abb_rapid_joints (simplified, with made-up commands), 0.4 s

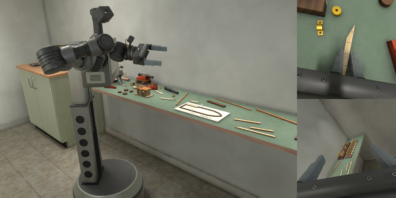R joints 59 108 -35 144 -41 -42 -27, 450 -514 468, 97 -22 -8, -24 -90 -37, 110. L joints 76 125 -125 93 -35 36 -165, 63 645 19, 36 -37 -86, -71 -70 0, 14. Torso joints 744. Base. Camera 438 -1591 651, -5 94 -34, 100 4 -4
T_ROB_R: MoveAbsJ [58.7,108.3,-35.0,143.9,-40.9,-41.7,-27.1], v10, fine, tool0;
T_ROB_R: g_MoveTo 110.0;
T_ROB_L: MoveAbsJ [75.8,125.2,-125.1,93.1,-35.2,35.9,-164.8], v10, fine, tool0;
T_ROB_L: g_MoveTo 13.9;
Set_torso [744.1];
Set_base [0.0,0.0,0.0];

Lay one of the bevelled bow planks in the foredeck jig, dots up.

T_ROB_R: MoveAbsJ [58.7,108.4,-34.8,143.8,-41.0,-41.4,-27.1], v10, fine, tool0;
T_ROB_L: MoveAbsJ [69.7,129.0,-114.6,98.8,-39.3,36.5,-162.6], v150, fine, tool0;
T_ROB_L: g_MoveTo 9.9;
Set_torso [742.9];
